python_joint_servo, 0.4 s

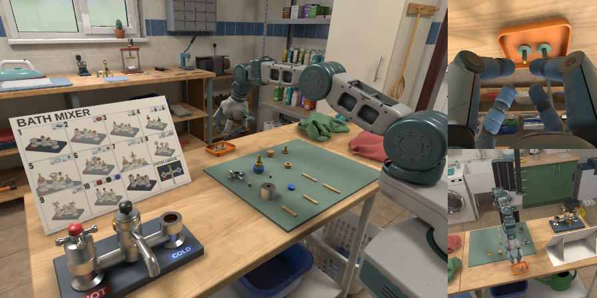R joints 4 -21 63 38 3 56 -42, 842 168 94, 39 9 -92, 50 82 29, 32, tips 0 -26 157, 25 0 157, 0 25 158, -25 0 158. Torso joints 572. Base. Camera -105 592 478, 84 -36 -41, -39 -92 2
arm.servo_j([0.070, -0.373, 1.099, 0.656, 0.056, 0.977, -0.735])
arm.gripper.move(0.032)
arm.move_thumb(0.000, -0.026, 0.157)
arm.move_index(0.025, 0.000, 0.157)
arm.move_middle(0.000, 0.025, 0.158)
arm.move_ring(-0.025, 0.000, 0.158)
torso.move(0.572)
base.move(0.000, 0.000, 0.000)

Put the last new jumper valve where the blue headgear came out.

arm.servo_j([0.205, -0.447, 0.972, 0.774, 0.012, 1.100, -0.708])
arm.move_index(0.026, 0.000, 0.157)
arm.move_middle(0.000, 0.026, 0.157)
arm.move_ring(-0.026, 0.000, 0.158)
